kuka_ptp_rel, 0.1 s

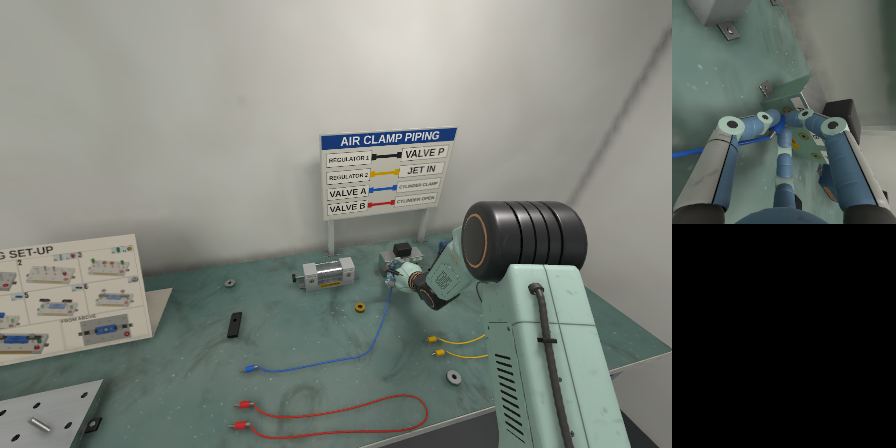R joints 19 38 108 -34 -36 80, 637 -153 908, 85 3 -53, 29 -86 42, 11, tips 0 -14 147, 9 5 144, -13 9 146. Torso joints 260. Base. Head -13 33. Camera 60 190 1528, 81 -19 -55, -23 -97 0

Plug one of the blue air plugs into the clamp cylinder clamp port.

PTP_REL {A1 -0.09, A2 0.16, A3 -0.29, A4 0.04, A5 0.14, A6 0.05}
GRIP(0.0)
